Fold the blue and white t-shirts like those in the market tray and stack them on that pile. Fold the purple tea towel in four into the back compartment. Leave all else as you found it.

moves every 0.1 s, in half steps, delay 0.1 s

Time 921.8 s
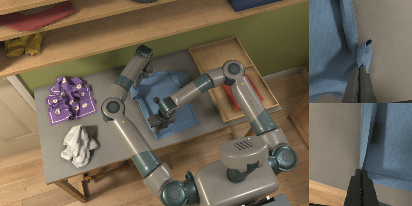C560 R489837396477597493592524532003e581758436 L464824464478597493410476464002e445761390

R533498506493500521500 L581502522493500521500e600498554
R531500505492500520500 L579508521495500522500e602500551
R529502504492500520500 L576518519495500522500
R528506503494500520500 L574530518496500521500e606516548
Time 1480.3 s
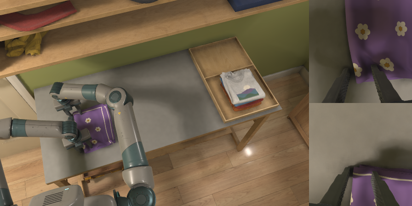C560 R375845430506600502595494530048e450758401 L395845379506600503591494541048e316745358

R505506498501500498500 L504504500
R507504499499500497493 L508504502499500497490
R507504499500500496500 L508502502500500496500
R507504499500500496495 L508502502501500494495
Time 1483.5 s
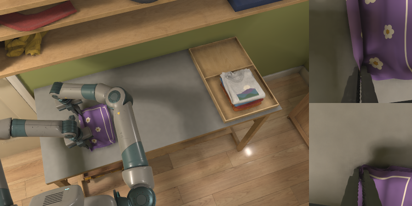C560 R381844431513599504594486530009e449756401 L400844381513599505591486540004e315746358

R505464496500498504500 L504468493497500505500
R507448490499498506500 L506450488496502507500
R512436486500498509500 L510436480495504509500
R515432481500500509500 L512434477498506508500
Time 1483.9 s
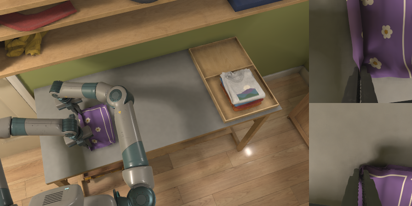C560 R381839431511599503594488531008e453752401 L400839380510599504591489540004e317742358

R517434480501502507500 L511434474500508509500
R521436477503504508500 L510440472501510507500
R522440475503506506500 L511440470501510507500e519450490
R525440473503506506500 L510442467501510507500e519452490
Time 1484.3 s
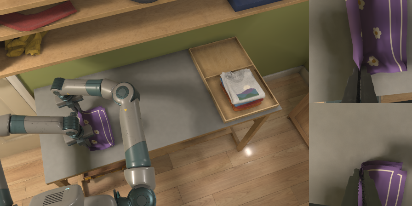C560 R384829427507600504595492530008e461746401 L402829377506600504593493536004e320734356

R528442472503508506500 L512442464503510508500
R531444471503510506500 L510444463503512506500
R531446471503512506500 L509448464502516505500
R532446469502516505500 L507448465502520505500
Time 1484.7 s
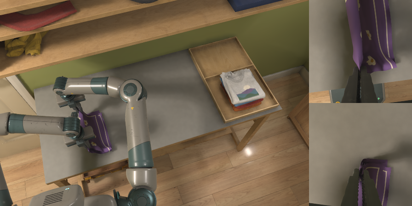C560 R388820423503600506597495526008e469740400 L404820371502600505595496530004e323726354

R532448469501518503500e540462489 L505448464501522503500
R534448468501520503500 L503450463501522503500
R536450469501522503500 L500450462501524503500
R537450467501522503500 L497452462501524503500
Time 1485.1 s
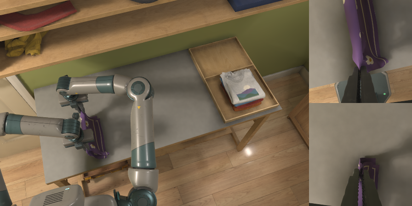C560 R394812418501600507599497516008e477733398 L404812366501600506598498519003e323721352

R539450468501522503500 L495452461501524503500
R542452468499522502500 L493454462501524503500
R542454468499520502500 L492456464501524503500
R538464470499518502500 L492464467499520502500
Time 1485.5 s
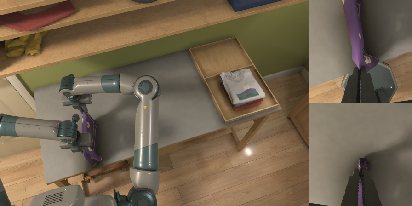C560 R400804413500600507600499504008e484728396 L404804360501600506600499505003e321717348

R528472476502514501500 L493472474499516502500
R517484484 L496482482
R506490492500504500500
hold
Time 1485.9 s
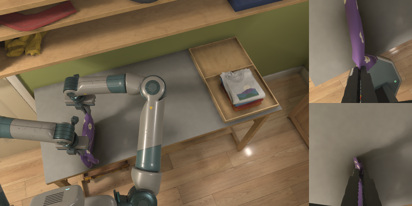C560 R404800410500600508600500497008e488726394 L403800356500600506600500497003e320715347

hold
hold
hold
hold
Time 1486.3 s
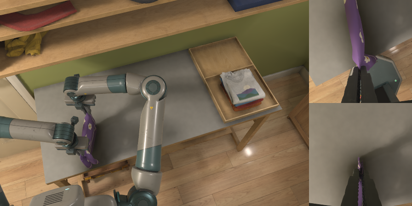C560 R404800410500600507600500496008e488726394 L402800356500600506600500496003e320715347

hold
hold
hold
hold
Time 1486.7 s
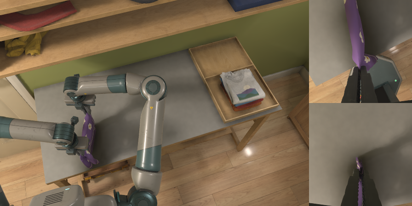C560 R404800410500600507600500496008e488726394 L402800356500600506600500496003e320715347

hold
hold
hold
hold
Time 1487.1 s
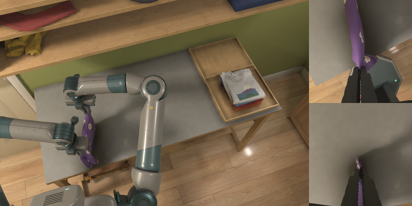C560 R404800410500600507600500496008e488726394 L402800356500600506600500496003e320715347

hold
hold
hold
R501498498
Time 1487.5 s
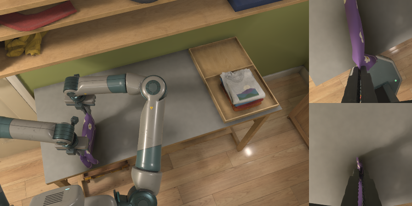C560 R404800410500600507600500496008e488726394 L402800356500600506600500496003e320715347

hold
hold
hold
hold
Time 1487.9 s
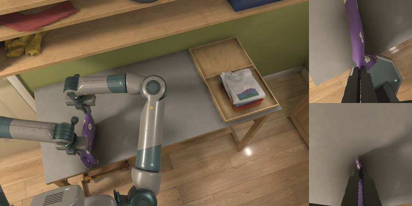C560 R405800410500600507600500496008e488726394 L403800356500600506600500496003e320715347

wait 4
R505492494500506500500 L495492497500506500500
R514486489500512500500 L488486494501514503500
R525474482501524503500 L478476491501524503500
R535466475500532504500e538478484 L468468488500532504500
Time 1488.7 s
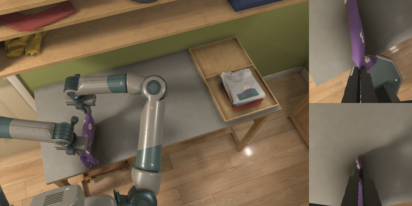C560 R406799409500600507600500493008e490725393 L401799356500600506600500492003e318715346

R540460471499538506500e545472478 L463462490500538504500
R539458468499540506500 L460460490499540506500
R535460467500542504500 L461460493499542506500
R531460466500542504500 L461462493499542506500
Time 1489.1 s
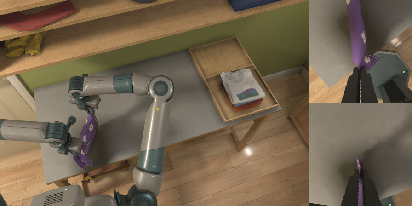C560 R411794405499600507597503475008e496721390 L397794355499600506597502475003e314715344

R529462466498542504500 L461464493499542506500e468500479
R525464465497540505500 L461464493501540507500e468500479
R521464464499540506500 L460464495501540507500e468500479
R517466464501540507500 L462466496503540506500
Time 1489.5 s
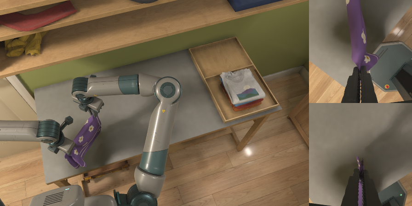C560 R416787400497600507587506451008e503716385 L389787354497600507587506451003e307715340

R512466464503540506500 L460468499503540506500
R509468462505540507500 L459470501507542508500
R506468463505540507500 L458470507507540508500
R506470463507540508500e511462470 L456470511508540511500
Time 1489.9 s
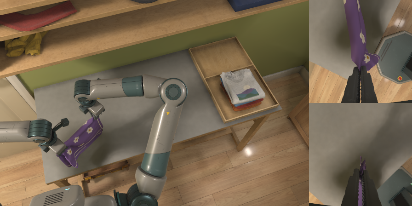C560 R418782394495599510573511433008e506711381 L383782355495599510573510432003e302716336

R504470462507540508500 L456470515506540510500
R502472461507540508500 L456472520506540510500
R498472461507540508500 L456472524509540509500
R495472461507540508500 L454472528509540509500
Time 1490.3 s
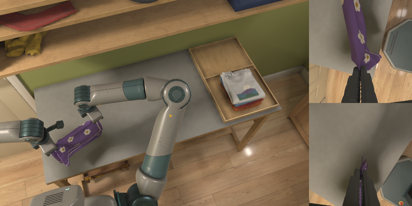C560 R419778388493599516555517418005e508704376 L376778358493599515556516418003e297718334

R492474460507540508500 L453474530509540509500
R491474461508538506500 L455474531507540508500
R491480466506532505500 L462480525507534508500
R491484475504526505500 L471484521506526505500
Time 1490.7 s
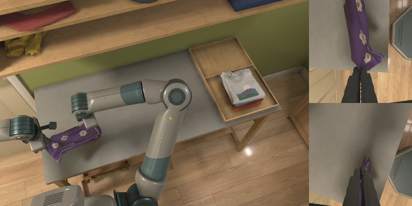C560 R418774382493597521535522409005e506698371 L369774363493598520535522409003e291721331

R493490483e489480486 L483490511
L493494505
hold
hold
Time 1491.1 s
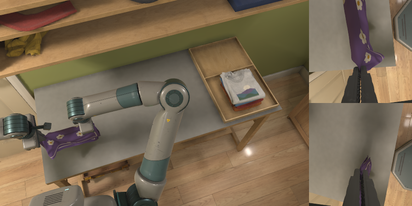C560 R416772380494597523527524407005e504695369 L366772365493597523527524407003e290722330

hold
hold
hold
hold
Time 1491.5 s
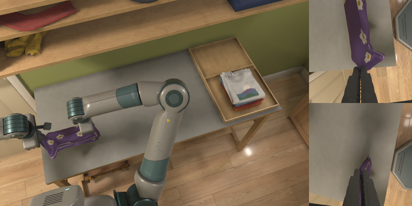C560 R416772380494597523527524407005e504695369 L366772365493597523527524407003e290722330

hold
hold
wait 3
B500498500
B500495500
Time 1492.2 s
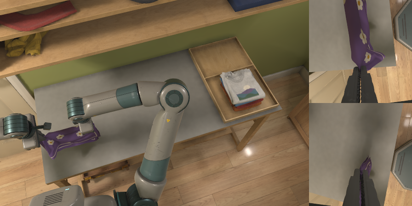C560 R416772380494597523527524407005e505695369 L366772365493597523527524407003e290722330

L501498498 B500489500
B500484500
B500478500
B499474499
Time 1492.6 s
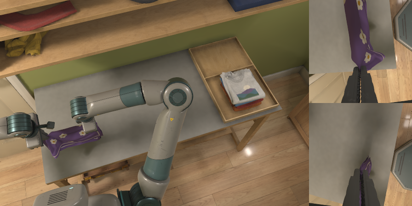C560 R422772381494597523527524407005e510695371 L371772367493597523527524407003e295722332

B499468499
B499464500
B500459500
B500455499
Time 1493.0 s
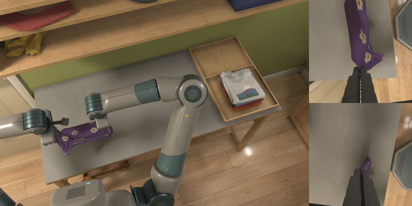C560 R436772385494597523527524407005e524695374 L385772371493597523527524407003e309722335

B500450499
B499446500
B499442500
B499439499
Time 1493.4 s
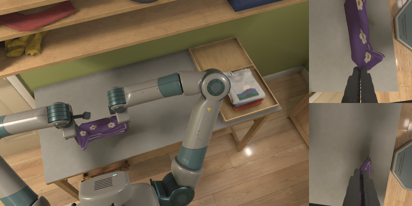C560 R457772391494597523527524407005e546695380 L407772377493597523527524407003e331722342

B499436499
B499433499
B499430499
B499427499
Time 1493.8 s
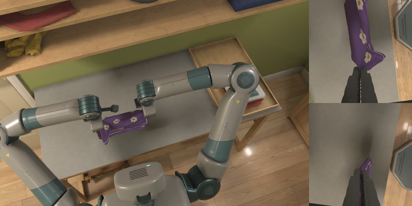C560 R480772398494597523526524407005e565695385 L430772383493597523526524407003e350722347

B499425499
B499424499
B499423499
B499422499
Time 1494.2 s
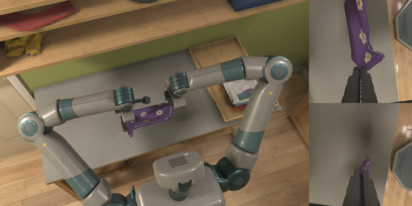C560 R515772407494597523526524406005e603695395 L464772393493597523526524407003e388722358

B499421499
B499421499
B499421499
B499421499
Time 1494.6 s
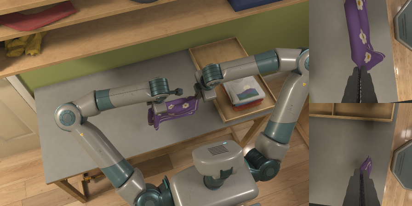C560 R547772416494597523526524406005e635695404 L496772402493597523526524406003e419722367

B499422499
B499423500
B499425499
B499427499
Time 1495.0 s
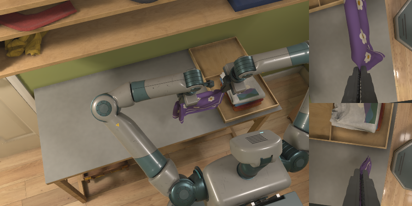C560 R578772424494597523526524406005e666695412 L527772410493597523526524406003e450722376

B500430499
B500432500
L499498497500502500500 B499434499
B499437499
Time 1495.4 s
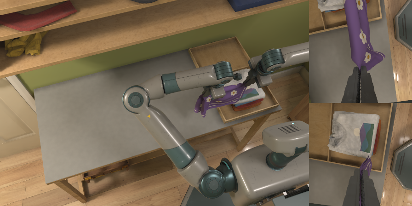C560 R605772432494597523526524406005e693695419 L554772418494597523525524406003e478722383

B499441499
L499498497 B499445500
B499449500
B500453499
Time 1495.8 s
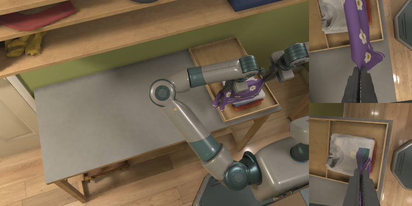C560 R628772437494597523525524406005e716695425 L577772424493597523525524406003e500722390

B500458499
B499463500
B499467500
B500472499
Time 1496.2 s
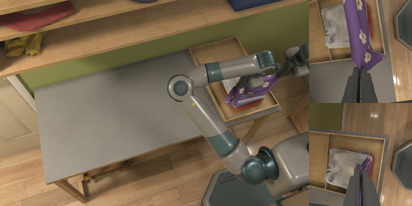C560 R644772442494597523525524406005e731695429 L593772428494597523525524406003e516722394

B500477499
B500482500
B500487500
B500493500
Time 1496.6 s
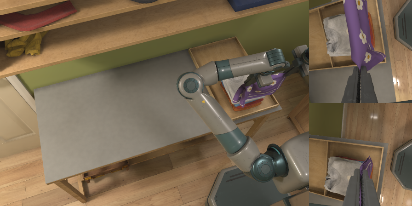C560 R652772444494597523525524406005e739695431 L601772430494597523524524406003e524722396

hold
hold
hold
hold
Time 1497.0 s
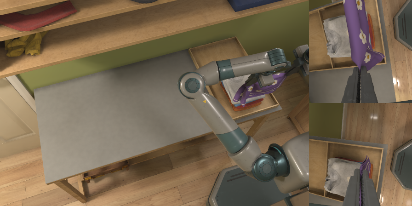C560 R652772444494597523525524406005e740695431 L601772430494597523524524406003e524722396

hold
hold
hold
hold
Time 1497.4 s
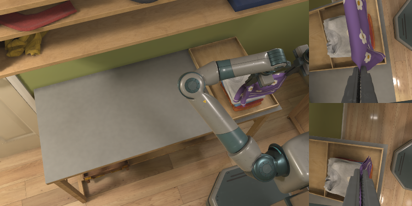C560 R652772444494597523525524406005e740695431 L601772430494597523524524406003e524722396

hold
hold
hold
hold
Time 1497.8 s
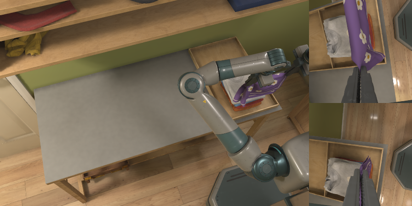C560 R652772444494597523525524406005e740695431 L601772430494597523524524406003e524722396

hold
hold
B505499503
B515497508
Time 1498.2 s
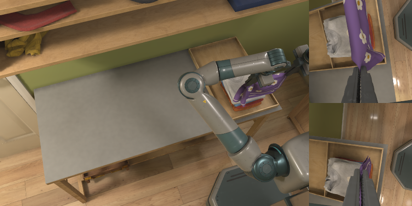C560 R652772444494597523525524406005e739695432 L601772430494597523525524406003e524722396

B523495513
B523495513
B514497508
hold
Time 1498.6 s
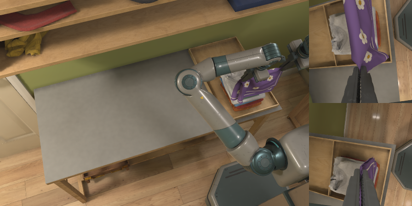C560 R647773453494597522528523407005e736695441 L597773438493597522528523407003e522722400

hold
hold
hold
hold
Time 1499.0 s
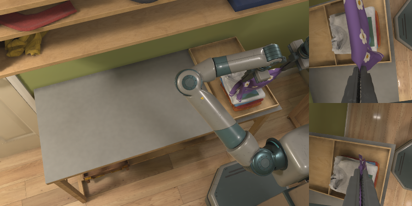C560 R648772451493597523528524407005e736695442 L597772436493597524527525407003e521722400

hold
hold
hold
hold
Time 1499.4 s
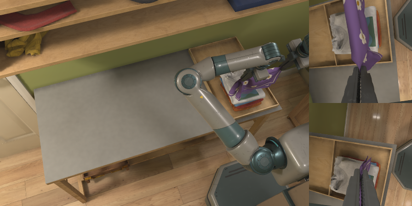C560 R647772452493597523528524407005e736695443 L597772437493597523528524407003e521722400

hold
hold
hold
hold
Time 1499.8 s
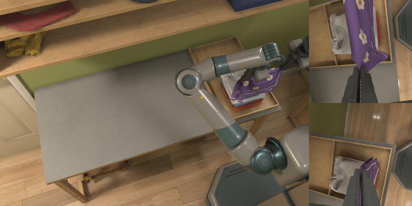C560 R647772452493597523528524407005e736695443 L597772437493597523528524407003e521722400

hold
R496496507504500502500 L496496507504500502500
R492496520508500502500 L493496519508500502500
R484496539513500505500 L485496537513500505500
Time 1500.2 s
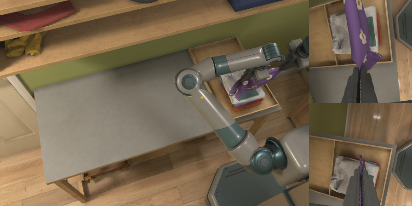C560 R647772453493597524528525407005e735695443 L596772438492597524527526407003e521722400

R479498554520500506500 L480498552520500506500
R476496564523500508500 L476498564523500508500
R476496569525500508500e490502506 L474496568525500508500
R475496570525500508500e490502506 L476496569526500507500
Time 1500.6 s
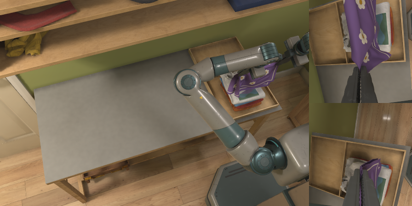C560 R643772463490593535527536411005e734696444 L593772448489593535527536411003e520724401

R477496571525500508500e489504508 L475496570528500508500
R475496570527500509500e490508511 L475496570528500508500
R477496571527500509500e489510512 L475496570527498509500
R477498571525500508500e488510514 L477496571525498508500
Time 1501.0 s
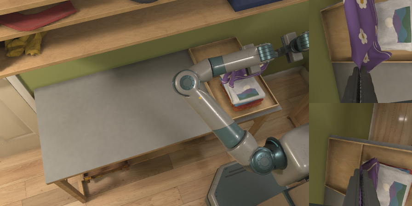C560 R639772475486587547525549417005e732696445 L589772459486587547525550417003e519726401

R477498571525498508500 L477498571525500508500
R477498569525500508500 L477498571525500508500
R477498569525500508500 L477498571525500508500
R477498569525500508500 L477498571525500508500
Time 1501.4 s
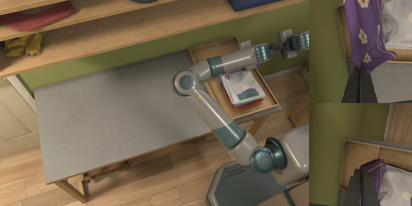C560 R636772485483580557523560423005e731698447 L586772470482580557523560423003e519728402

R478498572525500508500e483518520 L479498570525500508500
R477498574523500508500e481518519 L478498572523500508500
R476498573520500506500e479520523 L476498573520500506500
R476502576516500504500e477526526 L474502577516500504500
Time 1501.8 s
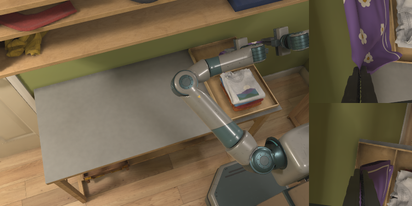C560 R632772499480571568521571432005e728701451 L582772484479571568521571432003e519732404

R473506578513500505500e475530530 L473508578512502502500
R476514576512500504500e475532530 L477514574512502504500
R479518566e478532529 L480518564510502503500
R486530549502498501500e480530526 L487530547502500501500
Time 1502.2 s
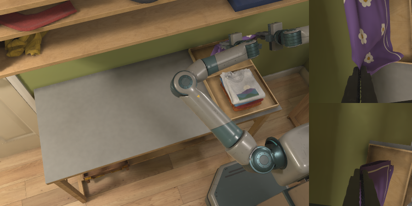C560 R628774512479566572519575437005e724705455 L578774496478566572519575437003e519737406

R491542531494498499500 L490542533495500497500
R495560518487500495500 L494558520487500495500
R497570510480500494500 L497570510480500494500e505528516
R499576497477500492500 L502574496477500492500e506524514
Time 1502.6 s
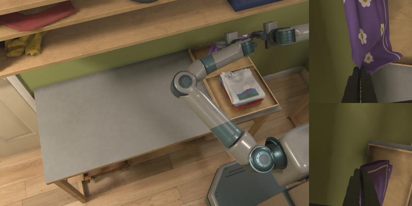C560 R627783516479571568521571433005e721710459 L576782501479570568520571433003e519741409

R505572487475500492500 L505572487475500492500
R507560479479500493500 L507558479479500493500
R507542479482500495500 L507542479483500493500
R505524482 L505526482488500496500
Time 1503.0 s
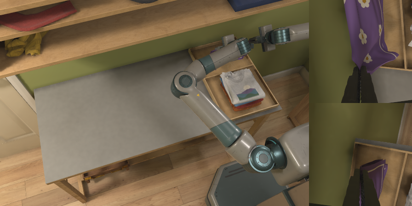C560 R627793514482579558523561424005e720714461 L577793499482579559523561424003e520744410

R503510490
hold
hold
hold
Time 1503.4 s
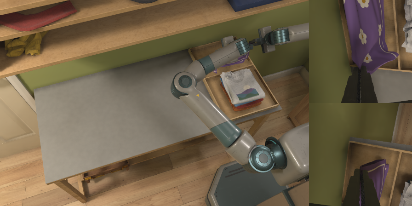C560 R628795513483581556524559423005e720715462 L577795498483581556524559423003e520745410

hold
hold
hold
hold
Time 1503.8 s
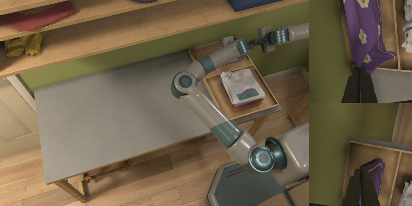C560 R628795513483581556524559423005e720715462 L577795498483581556524559423003e520745410

hold
hold
hold
hold
